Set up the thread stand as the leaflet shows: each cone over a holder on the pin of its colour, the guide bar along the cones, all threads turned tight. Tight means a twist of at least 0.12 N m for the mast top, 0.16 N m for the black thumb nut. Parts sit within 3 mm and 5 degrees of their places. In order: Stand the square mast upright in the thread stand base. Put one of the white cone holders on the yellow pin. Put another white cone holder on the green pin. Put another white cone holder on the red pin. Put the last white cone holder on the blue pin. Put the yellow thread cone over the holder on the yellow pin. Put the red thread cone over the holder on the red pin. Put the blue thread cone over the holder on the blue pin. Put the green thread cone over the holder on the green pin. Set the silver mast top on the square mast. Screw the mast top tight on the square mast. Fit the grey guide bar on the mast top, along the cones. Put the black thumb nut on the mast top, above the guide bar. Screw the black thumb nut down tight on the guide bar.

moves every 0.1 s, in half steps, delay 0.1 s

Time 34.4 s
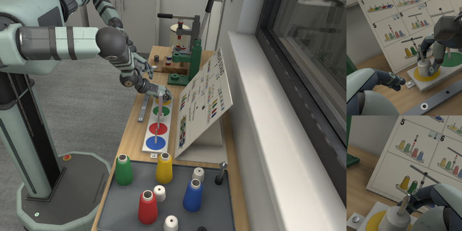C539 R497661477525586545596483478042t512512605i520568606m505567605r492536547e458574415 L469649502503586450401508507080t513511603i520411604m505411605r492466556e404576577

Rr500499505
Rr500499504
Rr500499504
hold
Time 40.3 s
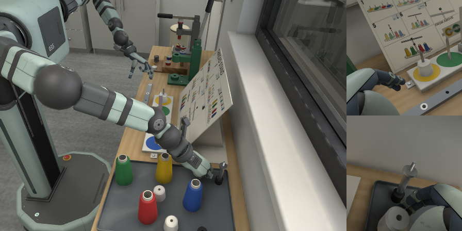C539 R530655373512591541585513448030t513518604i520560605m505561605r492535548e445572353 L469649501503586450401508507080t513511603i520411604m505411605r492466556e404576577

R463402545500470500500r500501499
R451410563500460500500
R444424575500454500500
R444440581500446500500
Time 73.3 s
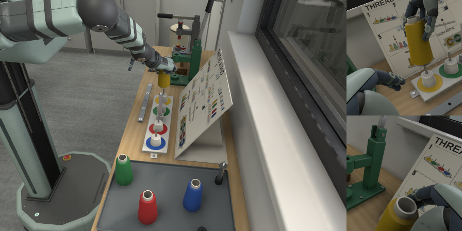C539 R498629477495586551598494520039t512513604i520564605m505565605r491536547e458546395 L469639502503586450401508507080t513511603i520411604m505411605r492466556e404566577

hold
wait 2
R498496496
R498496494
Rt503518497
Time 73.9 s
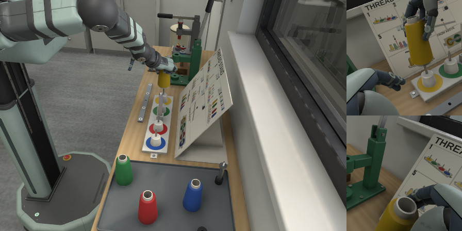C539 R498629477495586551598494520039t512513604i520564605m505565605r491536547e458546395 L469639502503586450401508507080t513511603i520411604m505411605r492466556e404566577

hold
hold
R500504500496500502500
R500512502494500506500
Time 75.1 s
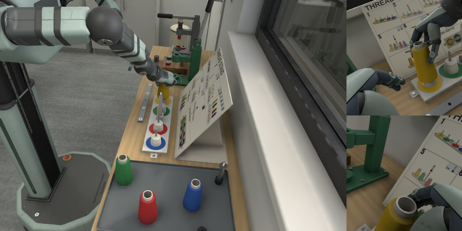C539 R498645477493588548598497520039t513513604i520564605m505565605r491536547e460557399 L469639502503586450401508507080t513511603i520411604m505411605r492466556e404566577

R498508498500500500500t500505500i500498500m500498500
Rt500499500i500501500m500501500
hold
R498500498i500501500m500501500
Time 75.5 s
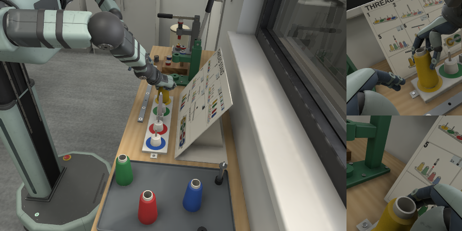C539 R498648477492588548598497520041t513512605i520565605m505565606r491536547e460559400 L469639502503586450401508507080t513511603i520411604m505411605r492466556e404566577

Rt500499500i500501500m500501500
Rt500497500i500503500m500503500
Rt500494500i500506500m500506500r500499502
Ri500506500r500498505
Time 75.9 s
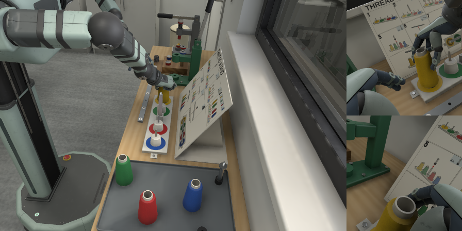C539 R498649477492588548598497520044t513510605i520567605m505567606r491536547e460560400 L469639502503586450401508507080t513511603i520411604m505411605r492466556e404566577

Rt500497500r500498506
Rr500499505
Rr500500504
hold
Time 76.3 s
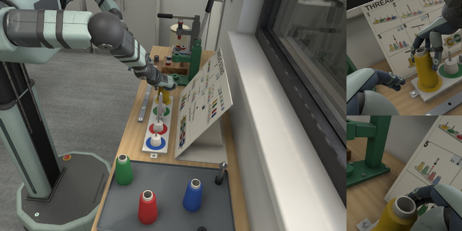C539 R498649477492588548598497520054t513505605i520572605m505572606r491534552e460560400 L469639502503586450401508507080t513511603i520411604m505411605r492466556e404566577

Rr500500502
Rt500501500
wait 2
R498486492
R500474484e498482480
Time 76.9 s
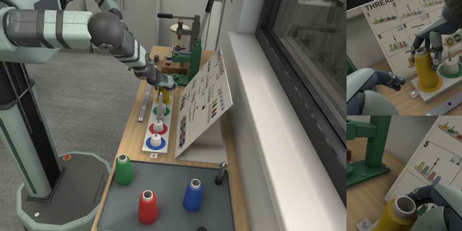C539 R498648477492588548598498520053t513506605i520572605m505572606r491534555e460560400 L469639502503586450401508507080t513511603i520411604m505411605r492466556e404566577

R501454470500502500500e497466466
R499438452500506500500t500498500i500502500m500502500e493450454
R496436428500512500500t500497500i500503500m500503500e487444438
R492440408500518500500
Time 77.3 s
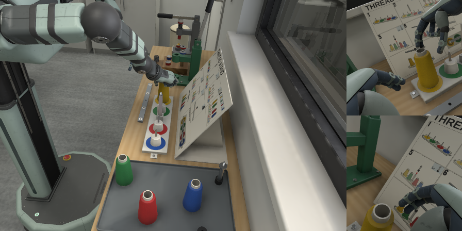C539 R499638469494588548599497517055t513505605i520573605m505573606r491534555e459552393 L469639502503586450401508507080t513511603i520411604m505411605r492466556e404565577

R488452392500524498500
R484464386500528498500
R483476384500532500500
R483482384500536500500
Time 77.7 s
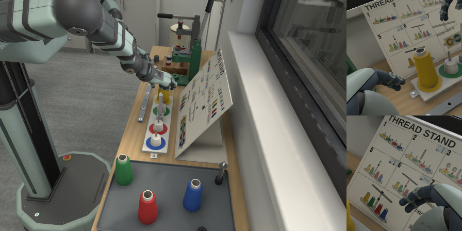C539 R497629446504588548600496498059t512503605i520575605m505575606r491534555e453541376 L469639502503586450401508507080t513511603i520411604m505411605r492466556e404565577

R483488382500540500500
R481492382500546498500e465490443
R481496384500550498500
R481500384500552500500
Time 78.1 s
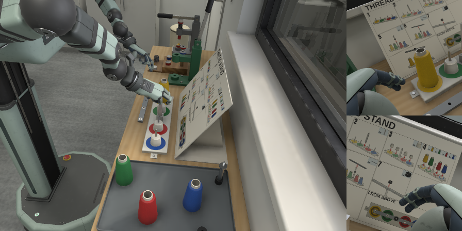C539 R493626421520587545594496466059t512503605i520575605m505575606r491534555e445537362 L469639502503586450401508507080t513511603i520411604m505411605r492466556e404565577

R483502384498554500500
R481506384498556500500
R483508384500554498500
R483510384500552498500e494506486
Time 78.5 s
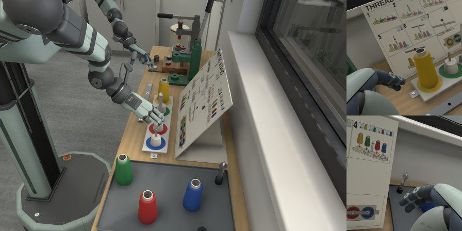C539 R490627396536587533574495432059t512503605i520575605m505575606r491534555e441535357 L469639502503586450401508507080t513511603i520411604m505411605r492466556e404566577

R485512382500548498500e488512478
R485514382498544500500e481514470
R485516382498540500500
R485518384500536498500
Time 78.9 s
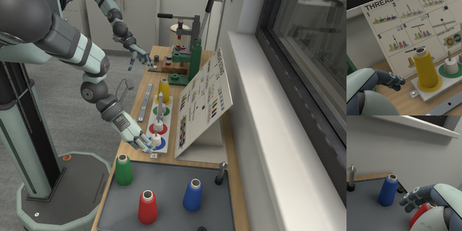C539 R487630370546587519546494412059t512503605i520575605m505575606r491534555e438537352 L469639502503586450401507507080t513511603i520411604m505411605r492466556e404566577

R486522386500530498500
R490526390498524500500
R494526406500518500500
R498526426500514500500
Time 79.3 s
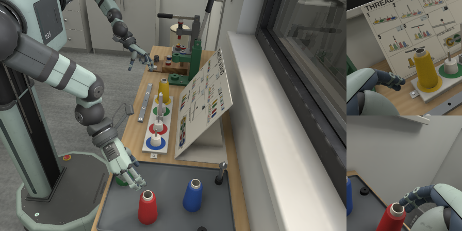C539 R484635346549587508527494404059t512503605i520575605m505575606r491534555e428541340 L469639501503586450401508507080t513511603i520411604m505411605r492466556e404566577

R501524454500510500500
R502520478
R502510492
R500502498
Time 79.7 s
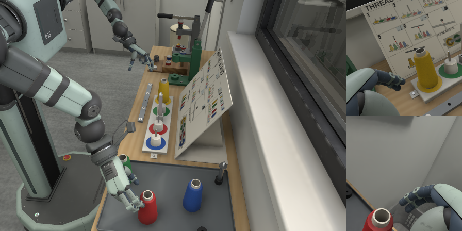C539 R485640337550587506521494402059t512503605i520575605m505575606r491534555e424544337 L469639501503586450401508507080t513511603i520411604m505411605r492466556e404566577

hold
hold
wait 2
R500498502
hold
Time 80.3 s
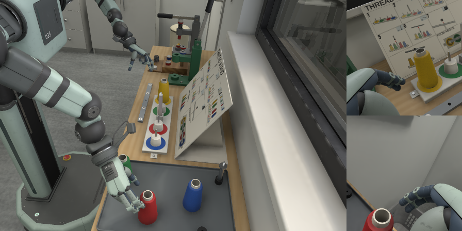C539 R485640337550587506521494402059t512503605i520575605m505575606r491534555e424545337 L469639501503586450401508507080t513511603i520411604m505411605r492466556e404566577

R498500502
hold
hold
R504510502498502498500
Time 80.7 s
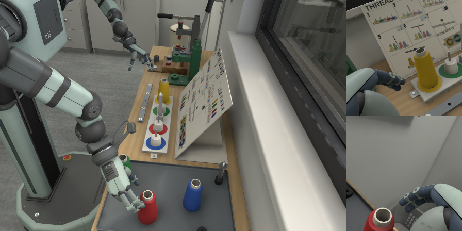C539 R485640337550587506521494402059t512503605i520575605m505575606r491534555e425545337 L469639501503586450401508507080t513511603i520411604m505411605r492466556e404566577

R510524502
R518540502
R522544502t500501500i500498500m500498500
R518536502t500505500i500495500m500495500
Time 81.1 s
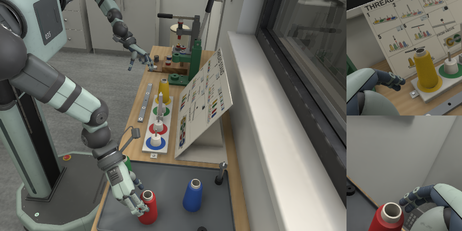C539 R488646337551586505520493402059t512503605i520575605m505575606r491534555e430548340 L469639502503586450401508507080t513511603i520411604m505411605r492466556e404566577

R510522502t500508500i500491500m500491500
R504510502t500511500i500489500m500489500
Rt500511500i500493500m500493500
Rt500503500i500495500m500495500
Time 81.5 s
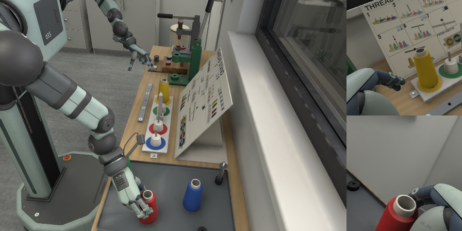C539 R491651338551586505520493402042t513511605i520566605m505566606r491534555e434552342 L469639501503586450401508507080t513511603i520411604m505411605r492466556e404566577

Ri499499500m500498499
R498498498t501508499i499495499m500494498r500500498
Rt501516497i499493498m500492497
Rt501518497i499492499m500492498r500500497
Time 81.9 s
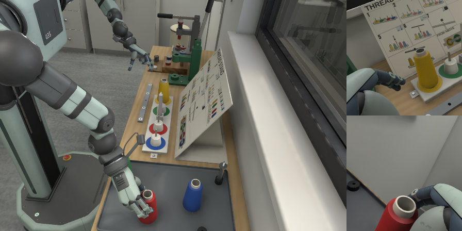C539 R491651338551586505520493402040t513511605i520564605m505565605r491534555e434552342 L469639501503586450401508507080t513511603i520411604m505411605r492466556e404566577

Rt501519497i499491499m500491498
Rt501518497r500500498
Rm500490498r500500498
Rr500500498
hold
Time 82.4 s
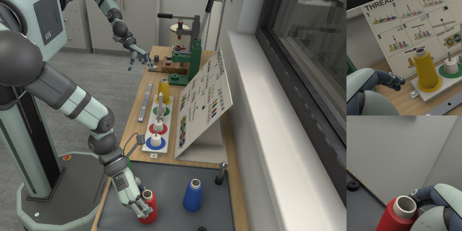C539 R491651338551586505520493402039t513512605i520564605m505564605r491534551e434552342 L469639501503586450401508507080t513511603i520411604m505411605r492466556e404566577

R498496500r500501498
R498486502
R498472506500498500500
R498452522500494500500r500501498
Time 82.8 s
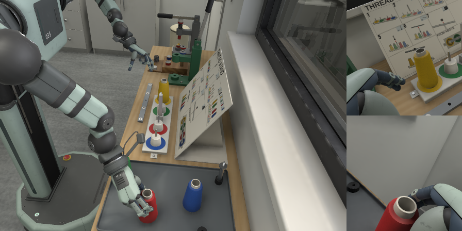C539 R491649338551586505521493402039t513512605i520563605m505564605r491535549e434551342 L469639501503586450401508507080t513511603i520411604m505411605r492466556e404566577

R499438544500490500500
R500436572500484500500e502464512
R502442594500478500500e515468524
R504450608500472500500e523470533
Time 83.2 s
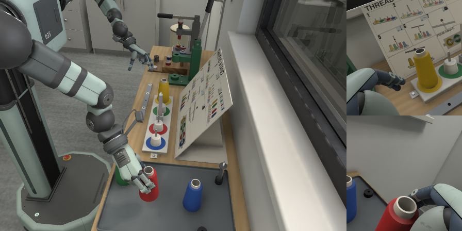C539 R491637350550586510530494405039t513512605i520563605m505564605r491535547e432544342 L469639501503586450401508507080t513511603i520411604m505411605r492466556e404566577

R504458614498466500500
R502466614498462500500
R502472614500458500500
R501476616502456500500
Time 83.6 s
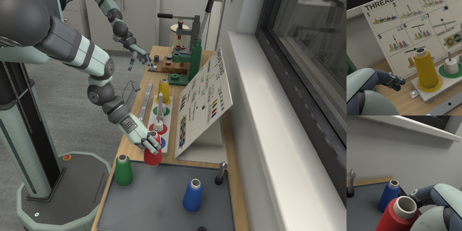C539 R492629375546586521553493416039t513512605i520563605m505564605r491535547e437538350 L469639502503586450401508507080t513511603i520411604m505411605r492466556e404565577

R503480616500456498500
R503484618500460498500e527496539
R503488618500464500500
R503494618500470500500
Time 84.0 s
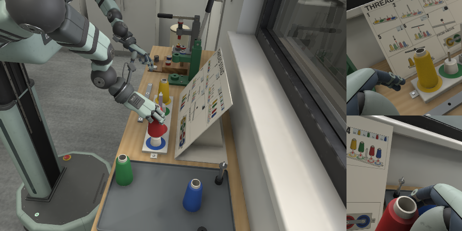C539 R493625400537586534576492436039t513512605i520563605m505564605r491535547e442535358 L469639502503586450401508507080t513511603i520411604m505411605r492466556e404565577

R502500614502474500500
R500508600502482500500
R500514578500488500500
R499518548500492500500
